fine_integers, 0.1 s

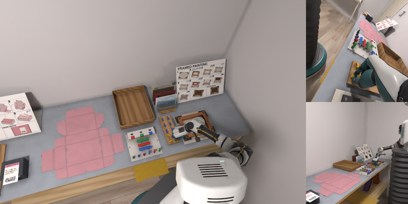R 304 -389 31, 1 1 -100, 56 83 1, 0, tips 15 36 125, 16 52 126, 6 44 73, -10 40 65, -21 39 59. Base. Camera 40 169 1292, 40 -42 -82, -66 -75 6
30374,-38886,3147,9268,29994,228,0,1456,3567,12486,1648,5208,12567,591,4391,7331,-1014,4029,6488,-2139,3894,5875,0,0,0

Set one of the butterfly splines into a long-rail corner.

30492,-38976,3764,9332,29974,238,0,1670,5298,11872,1855,4167,12047,591,4387,7045,-1013,4008,6206,-2061,3991,5634,-4,4,0
